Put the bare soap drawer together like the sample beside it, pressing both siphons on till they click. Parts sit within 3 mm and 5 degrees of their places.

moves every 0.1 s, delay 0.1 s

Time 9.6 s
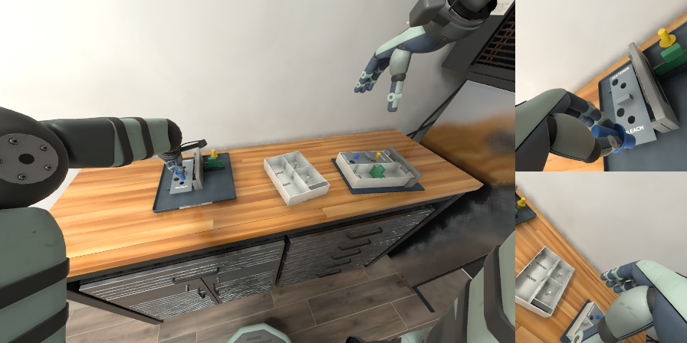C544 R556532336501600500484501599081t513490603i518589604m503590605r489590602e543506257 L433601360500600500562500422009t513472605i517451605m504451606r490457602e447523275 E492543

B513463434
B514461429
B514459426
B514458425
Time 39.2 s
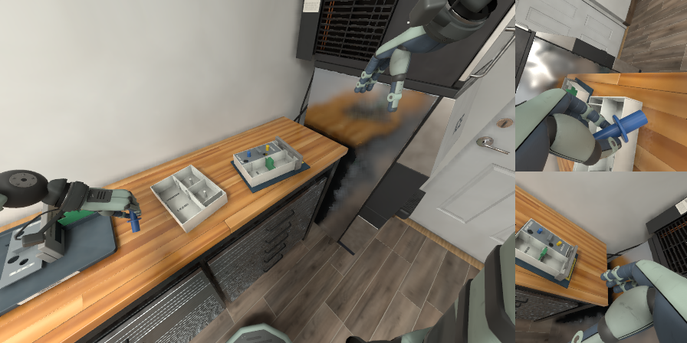C544 R556532336500600500484500599081t513490603i518589604m503590605r489590602e542506257 L415602315501596527403507477004t513473604i514450605m506462553r492464547e410519248 E492543

L503500498517506502500
L503501498517507502500
L503501498517507503500
L503501499517506503500e499502504
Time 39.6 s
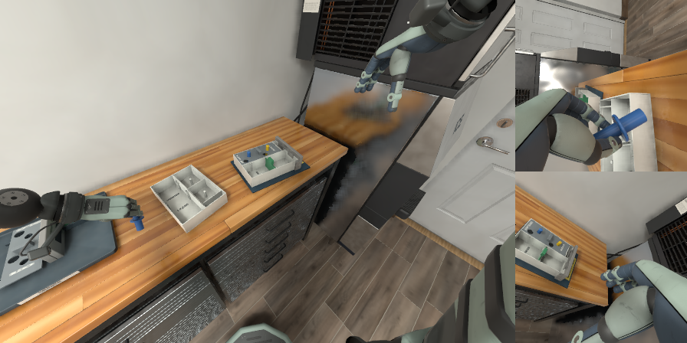C544 R556532336500600500484500599081t513490603i518589604m503590605r489590602e542506257 L416603315501584554401508491004t514473604i514450605m506462553r492464547e409518245 E492543

L503501499518506502500
L503502498518507502500
L502502498517507503500e491508504
L502502498517506503500e494508511
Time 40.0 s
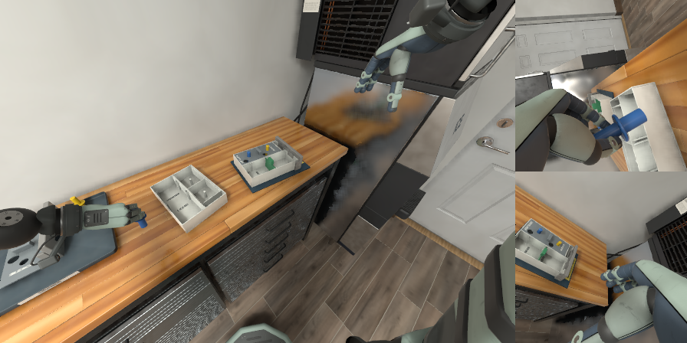C544 R556532337500600500484500599081t513490603i518589604m503590605r489590602e542506257 L417603316505569572400505501004t514473604i514450605m506462553r492464547e407520245 E492543

L502502498517506503500
L503506499514505502500e488513508
L504511500508503501500
L505516501
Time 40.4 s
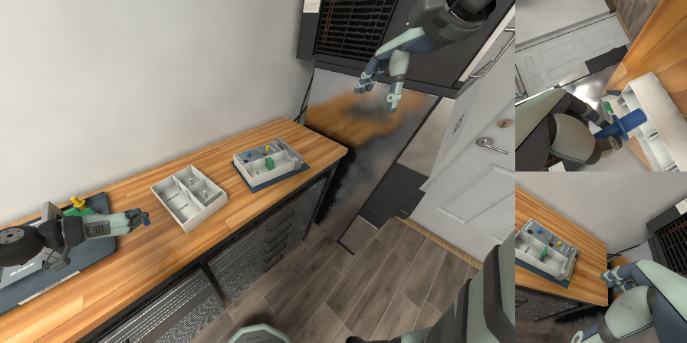C544 R556532337500600500484500599081t513490603i518589604m503590605r489590602e542506257 L418606316509551586401500510004t514473604i514450605m506462553r492464547e402525250 E492543

L504519500
L502521499
L501521499
L501521498
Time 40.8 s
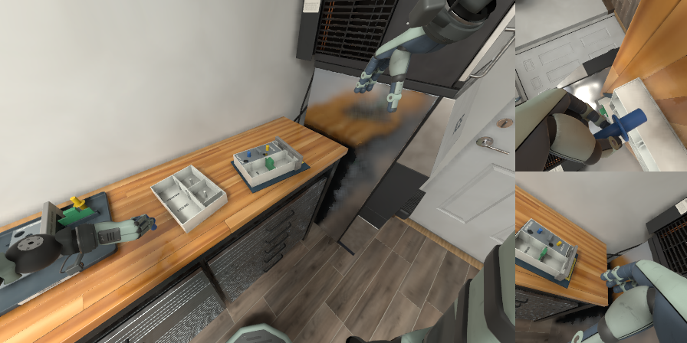C544 R556532336500600500484500599081t513490603i518589604m503590605r489590602e542506257 L419615317509551586401500510004t514473604i514450605m506462553r492464547e398532254 E492543

L501520498
L501514499
L501505499
hold
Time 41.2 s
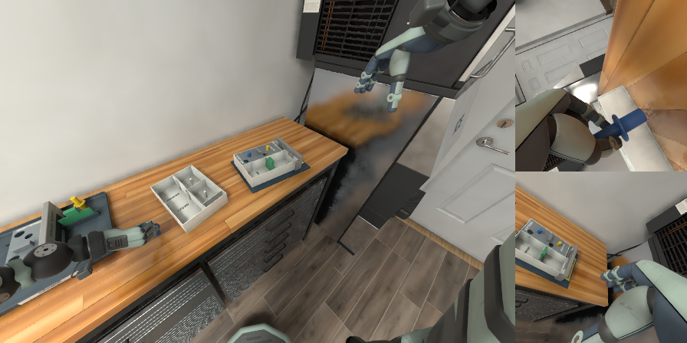C544 R556532336500600500484500599081t513490603i518589604m503590605r489590602e543506257 L419622317509551586401500510004t514473604i514450605m506462553r492464547e396537257 E492543

hold
L501503499500500501500
L501506500500500502500
L501504500
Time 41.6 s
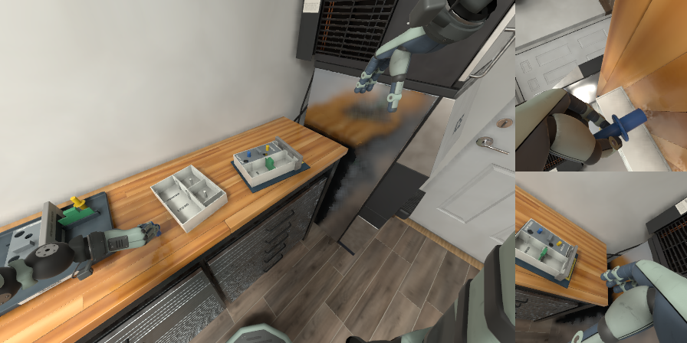C544 R556532336500600500484500599081t513490603i518589604m503590605r489590602e542506257 L419623317509551586401499510004t514473604i514450605m506462553r492464547e396537257 E492543

L501501499
hold
Lt500487496
hold
L501501499
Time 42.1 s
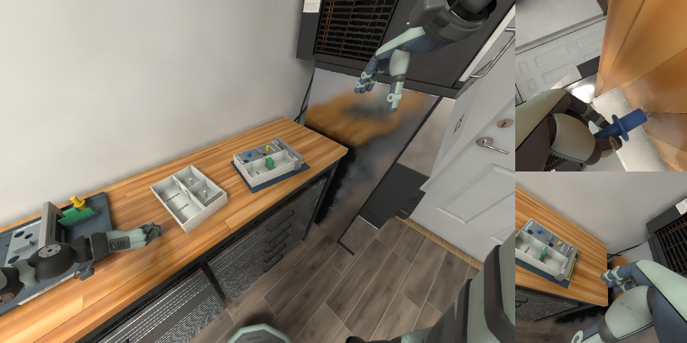C544 R556532336500600500484500599081t513490603i518589604m503590605r489590602e542506257 L419623317508551586401499510004t514473604i514450605m506462553r492464547e396538258 E492543

L501504499
L501505499
L501504500
L501504499
